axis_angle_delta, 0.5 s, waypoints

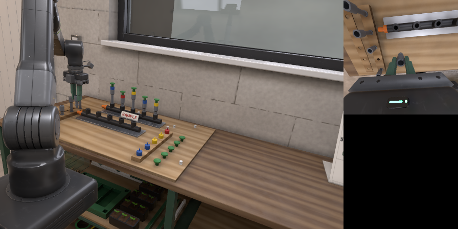R 492 275 150, 0 0 -100, -1 -100 0, 22. Base. Camera -348 -562 508, 87 36 -34, 41 -91 10

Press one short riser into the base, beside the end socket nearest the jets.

position: 7.2 -17.6 0.2; rotation: -0.97 -0.23 -0.06 0.3; gripper: 0.0
